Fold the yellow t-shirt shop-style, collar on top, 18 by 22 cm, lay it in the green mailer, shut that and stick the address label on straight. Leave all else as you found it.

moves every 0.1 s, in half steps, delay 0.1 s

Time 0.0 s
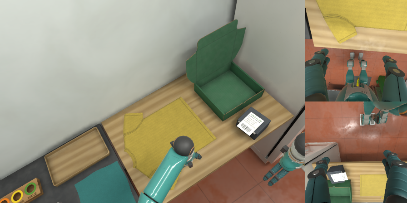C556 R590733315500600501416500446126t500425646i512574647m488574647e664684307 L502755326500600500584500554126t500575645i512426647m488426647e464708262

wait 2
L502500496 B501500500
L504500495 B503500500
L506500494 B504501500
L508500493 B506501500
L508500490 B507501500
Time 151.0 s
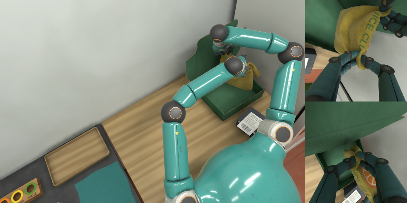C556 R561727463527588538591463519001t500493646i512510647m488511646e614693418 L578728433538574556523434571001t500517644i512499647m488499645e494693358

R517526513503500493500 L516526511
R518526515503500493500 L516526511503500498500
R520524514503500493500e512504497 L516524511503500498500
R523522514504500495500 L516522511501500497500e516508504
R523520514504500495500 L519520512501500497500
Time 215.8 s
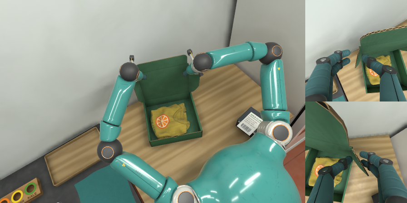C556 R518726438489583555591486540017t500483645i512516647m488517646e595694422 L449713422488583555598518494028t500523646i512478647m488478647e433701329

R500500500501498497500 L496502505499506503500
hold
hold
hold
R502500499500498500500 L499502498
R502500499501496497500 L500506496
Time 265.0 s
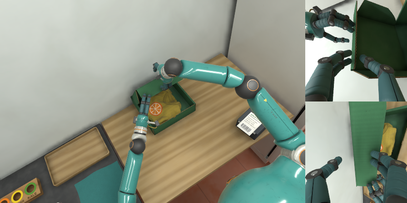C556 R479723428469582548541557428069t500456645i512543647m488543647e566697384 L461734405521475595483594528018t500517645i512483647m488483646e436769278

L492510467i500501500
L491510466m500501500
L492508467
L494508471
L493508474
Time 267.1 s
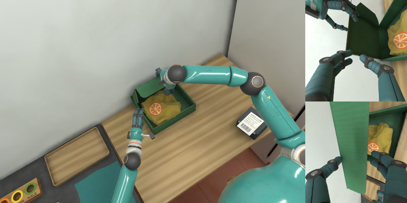C556 R481729424468582548541558429072t500455645i512545647m488543647e572697389 L453737388513501599504600498017t500517645i512484647m488484646e430750258

R507520489i500498499 L490498492475496482500
R507524489 L490498492475494482500e499452498
R507528489t500507501 L491498494475494482500e500462500
R507530489t500511501i500499500 L495498496477496481500e500466504
R505534490t500515501 L495496499477494481500
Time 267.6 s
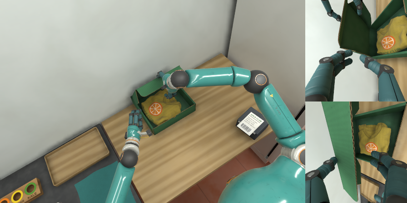C556 R483732421467580550540560430082t500444645i512544646m488543647e576697391 L451737386510522597521595476017t500517645i512484647m488484646e429737257

R505538490t500519501 L496498500475494482500
R507542489t500523501 L496498500475496482500
R507546489t500527501 L497500502475496482500
R507550489t500532500 L499500503475496482500
R508554490t500537500 L500500504475494482500
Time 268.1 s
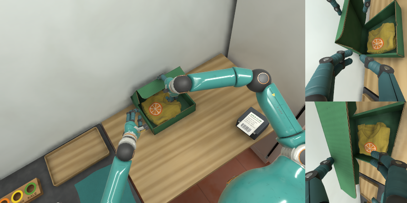C556 R484734419465578552538562432089t500436643i512543646m488543647e578698392 L451737385512542590537582457017t500517645i512484647m488484646e429733262

R508558490t500542499 L499500505475494482500
R509562488t500546498 L500500507475496482500
R509568488t500551497 L502502508475496482500
R508570493t500551496 L505504511475494482500
R508574490t500552496 L504506514475494482500
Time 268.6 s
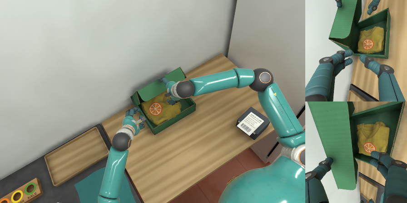C556 R485737417463576554537565434091t500435643i512543646m488543647e580698393 L452738386516560579551563442017t500517645i512484647m488484646e430731272

R510580489 L504506514475496482500
R510584489 L505506516476496484500
R510586489 L508506516475494482500
R498500504500500500500t500557500i500504500m500504500 L496500500508502505500
R497494507
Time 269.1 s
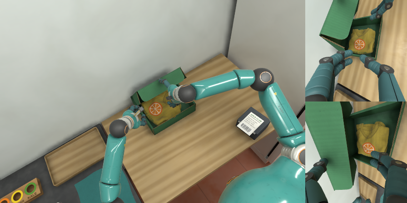C556 R485738416460571558535570438093t500433642i512544646m488544647e581699394 L453739388521569570558549435017t500517645i512484647m488484646e431731280

L493498492
Rt500519496m500502500 L499498503500500500500
Rt500503500
Rt500493503
Rt500487504
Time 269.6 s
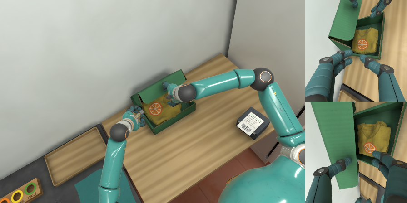C556 R485739416462574556536568436049t500480642i512547646m488547647e581699394 L453738388519567572556553436017t500517645i512484647m488484646e431731278

Rt500482504 L500502500
Rt500481503
Rt500482502
Rt500484500
Rt500488500
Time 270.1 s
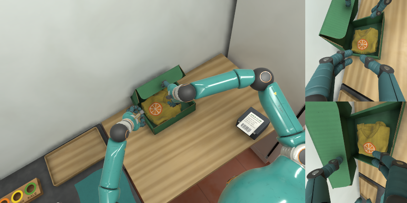C556 R485739416462574556536567436076t500454646i512547646m488547647e581699394 L453738387519566572556553436017t500517645i512484647m488484646e431731278

hold
Rt500497500
hold
Rt500502500
Rt500499500i500504500m500504500
R503502501t500500501
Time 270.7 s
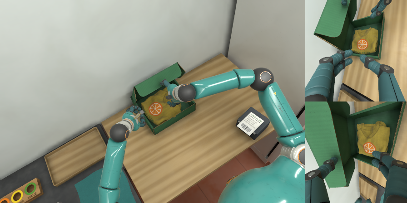C556 R485739416462574556536567436084t500446645i512548646m488548647e581699394 L453738387519566572556553436017t500517645i512484647m488484646e431731278

R505500497498502497500t500501500
R508492490497502495500m500501500
R511484487496502493500t500503500
R510476489495502491500t500504500
R504468495495502491500
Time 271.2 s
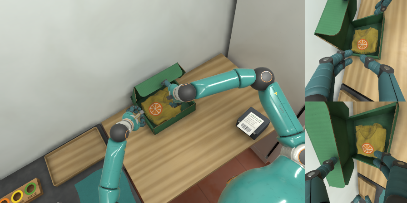C556 R487735413466577555539564434087t500446645i512550646m488550647e581697392 L453739388519567572556552436017t500517645i512484647m488484646e431731278

R495456508493502492500t500504501
R487448522491502494500t500503501
R480456533490500495500
R474472539491500496500
R473486544492500495500t500499500
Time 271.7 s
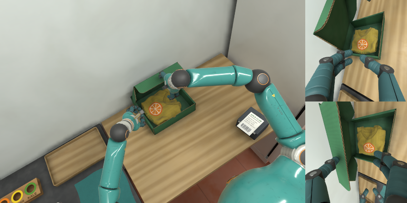C556 R484725419471583548541556428083t500450646i512550646m488550647e573695388 L453739388519567572556552436017t500517645i512484647m488484646e431731278

R471494545495500496500
R474502542496500498500
R479506534496500498500
R483512526496500498500
R488516519497500499500
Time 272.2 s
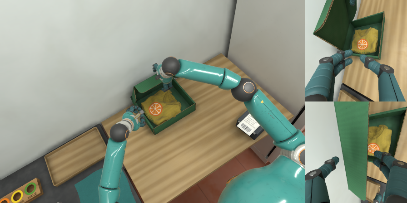C556 R478726429474586544544551426084t500449646i512550646m488550647e560699381 L453739388519567572556552436017t500517645i512484647m488484646e431731278

R494516513
R498510508500500500500
R499506503499500498500
hold
hold
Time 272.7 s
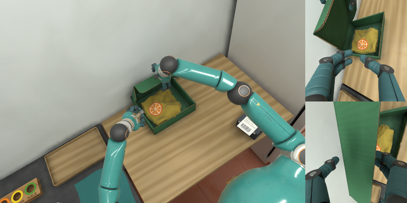C556 R478728431475587543544549425084t500449646i512550646m488550647e558701380 L453739388519567572556552436017t500517645i512484647m488484646e431731278

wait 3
R500498500
hold
hold
R499500498
hold
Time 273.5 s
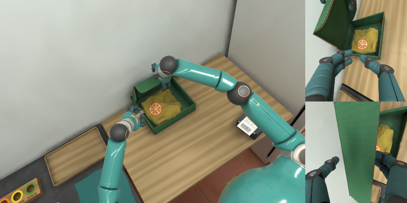C556 R478728431475587543544550425084t500449646i512550646m488550647e558701380 L453739388519567572556552436017t500517645i512484647m488484646e431731278

hold
hold
R502500499
R501500497
R501502497
R501504495
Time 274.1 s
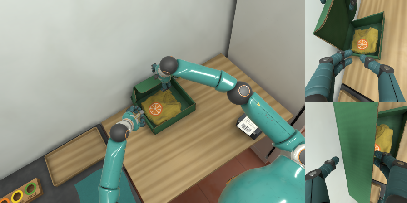C556 R478728430475587543544550425084t500449646i512550646m488550647e559701381 L453739388519567572556552436017t500517645i512484647m488484646e431731278

R503504493
R504504491
R504506491497500499500
R504506491
R505506490
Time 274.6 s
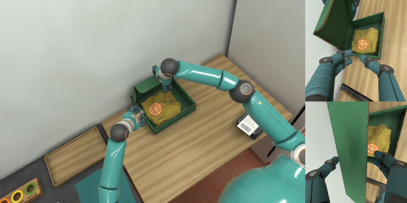C556 R478729428475587542544549425084t500449646i512550646m488550647e561701383 L453739388519567572556552436017t500517645i512484647m488484646e431731278

R506506491499500498500
R506506491
R504506491496500498500
R504506491
R505506490496500498500t500502500
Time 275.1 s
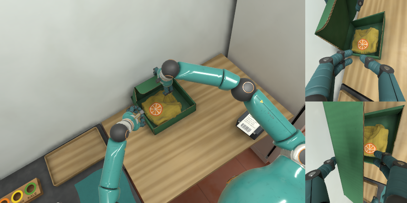C556 R480730426476588541544547424087t500446646i512550646m488550647e563700384 L453739388519567572556552436017t500517645i512484647m488484646e431731278

R506508491t500503500
R506508491497500499500t500504500
R506506491497500499500
R506506491496500498500t500505500
R505506492
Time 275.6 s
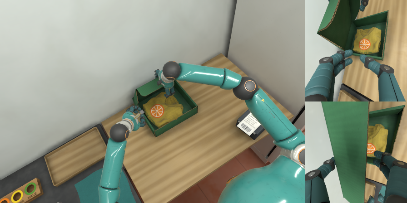C556 R481732423477589538545545423085t500448645i512550646m488550647e565700385 L453739388519567572556552436017t500517645i512484647m488484646e431731278

R504508491498500497500
R506506491t500503500
R506506491496500498500
R505506492
R505508492496500498500
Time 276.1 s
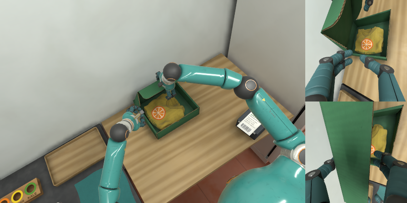C556 R482733421479590537546543422085t500448645i512550646m488550647e566700386 L453739388519567572556552436017t500517645i512484647m488484646e431731278

R506508491496500498500
R506508491496500498500t500504501
R505508492496500498500t500504501
R505506492496500498500
R504508491496500498500
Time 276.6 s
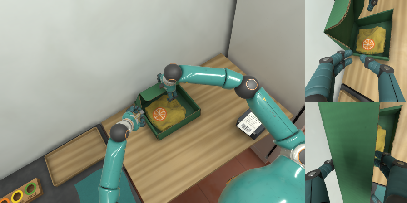C556 R484735419480592534546540421085t500448645i512550646m488550647e567700387 L453739388519567572556552436017t500517645i512484647m488484646e431731278

R504510491495500499500
R504508491495500499500
R506506491496500498500
R506508491496500498500
R505508492496500498500
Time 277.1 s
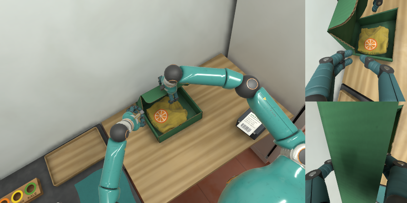C556 R485737416481593531547536419085t500448646i512550646m488550647e568701388 L453739388519567572556552436017t500517645i512484647m488484646e431731278

R505508492495500496500
R505508492
R505508492496500498500
R505510492496500498500
R505510492495500496500
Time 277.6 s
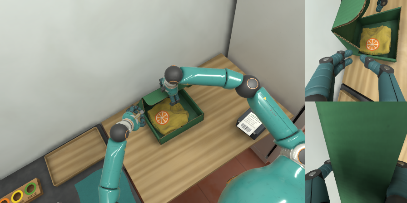C556 R486739414483594528548533418085t500448646i512550646m488550647e568701388 L453739388519567572556552436017t500517645i512484647m488484646e431731278

R505510492495500496500
R505512492493500497500
R505514492493500497500
R505516492495500496500t500508500
R498500504500500500500t500510501
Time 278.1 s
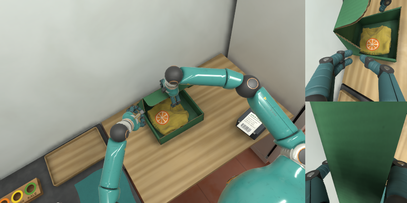C556 R487740412485596525548530417089t500444645i512550646m488550647e568702389 L453739388519567572556552436017t500517645i512484647m488484646e431731278

Rt500511501
Rt500510501
Rt500509500
hold
Rt500509500
Ri500499501
R501504502498498497500t500510501 Lt500495500i500505500m500504500
Rt500510500 L498502497498498497500
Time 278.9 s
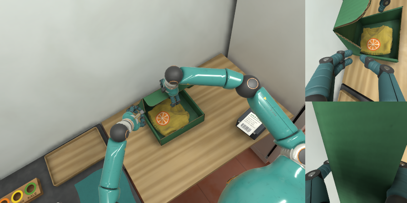C556 R487739413484595526548531418086t500447645i512551647m488550647e568702388 L453739388519567572556552436015t500516645i512485647m488485646e431731278

L498504492498494492500t500495500i500505500m500504500
R498502501497500499500 L496506486496488486500t500498499i500502499m500501500
R500500500i500498500 L496508479494484483500t500493497i500506497m500506498
R500500500500500500500t500511500 L497510476491482477500t500501500i500501500m500499500
R502498499m500500499 L499512475492480475500t500496499i500504499m500503499
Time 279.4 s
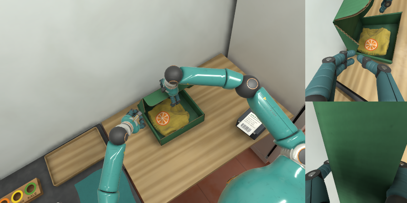C556 R487739413484595527548531418085t500448645i512550647m488550647e568702388 L452740383520567571570541441001t500509644i512491645m488490645e430731273

R502496499500500500500 L501514474491480473500t500491496i500507497m500507497
R501496497i500499500 L502514476491480473500t500487494i500510496m500510496
R501496497500500500500 L504514476491478473500t500505503i500496502m500498502
R501496497500500500500 L506516480490478476500t500508504
R502496499500500500500m500500501 L506514480490480476500
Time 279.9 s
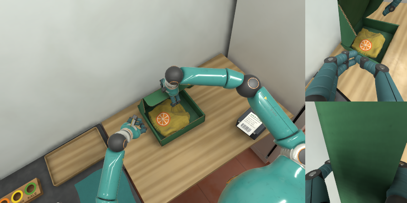C556 R487738413483594528548533418082t500451646i512550647m488550646e569701388 L453744377523568569588517455000t500508645i512492646m488492646e430731266

R502496499500500500500t500507500 L509518480491480473500
R502496499503500501500 L509518480491478473500
R501496497t500505500 L510518482492478475500
L510516482492480475500
R501496497500500500500t500503500 L510518482492480475500
